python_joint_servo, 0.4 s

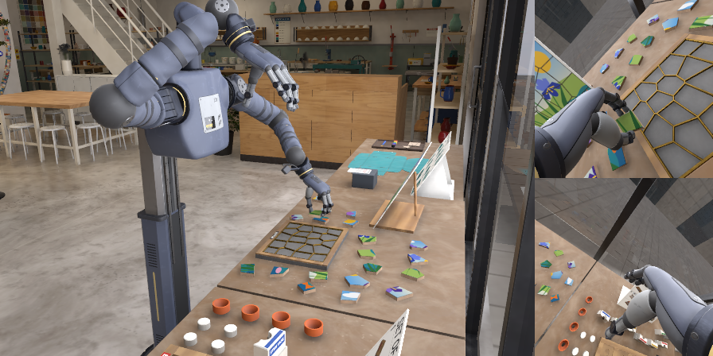R joints 108 69 -65 108 -94 99 -142, 479 -339 557, 0 0 -100, 100 0 0, 96, tips 15 -12 123, 21 106 124, 4 106 125, -13 107 122, -28 104 102. L joints 20 63 -61 123 14 -54 62, 412 239 80, 0 0 -100, -99 16 0, 36, tips 15 -20 124, 23 -71 125, 7 -71 125, -10 -42 57, -22 -41 52. Torso joints 832. Camera 895 -1270 696, -40 87 -29, 91 41 -1
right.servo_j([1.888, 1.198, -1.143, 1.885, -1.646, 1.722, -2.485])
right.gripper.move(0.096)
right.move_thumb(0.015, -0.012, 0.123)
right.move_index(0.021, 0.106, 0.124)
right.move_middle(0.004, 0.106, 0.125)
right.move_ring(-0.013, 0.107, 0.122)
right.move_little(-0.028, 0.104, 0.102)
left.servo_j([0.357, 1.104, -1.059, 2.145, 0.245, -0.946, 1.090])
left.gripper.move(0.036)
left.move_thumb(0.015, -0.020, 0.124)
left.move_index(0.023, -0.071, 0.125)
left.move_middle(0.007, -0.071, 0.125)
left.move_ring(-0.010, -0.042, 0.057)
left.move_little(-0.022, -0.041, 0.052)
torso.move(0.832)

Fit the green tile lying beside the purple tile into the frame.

right.servo_j([1.889, 1.196, -1.142, 1.885, -1.646, 1.724, -2.484])
left.servo_j([0.304, 0.883, -1.129, 2.165, 0.039, -1.150, 1.167])
left.gripper.move(0.021)
left.move_thumb(0.016, -0.027, 0.123)
left.move_index(0.023, -0.067, 0.125)
left.move_middle(0.006, -0.068, 0.124)
left.move_little(-0.021, -0.041, 0.052)
